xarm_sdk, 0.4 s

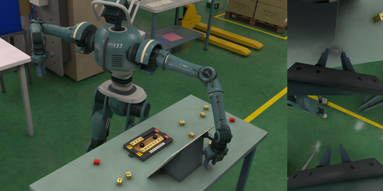R 291 -327 260, 0 1 -100, 95 33 0, 28. L 218 667 37, -12 -19 -97, -82 57 -1, 39. Base. Camera 1483 946 1163, -76 -40 -52, -49 87 6
right.set_servo_cartesian([290.8, -327.4, 260.5, 179.9, -0.4, 109.0])
right.set_gripper_position(218)
left.set_servo_cartesian([218.0, 666.5, 37.3, -179.6, -12.9, -124.5])
left.set_gripper_position(299)
base.move(0.0, 0.0, 0.0)

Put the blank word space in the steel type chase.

right.set_servo_cartesian([291.0, -327.5, 260.3, 179.9, -0.4, 109.0])
left.set_servo_cartesian([216.6, 663.8, 24.6, -179.6, -12.9, -124.1])
left.set_gripper_position(120)
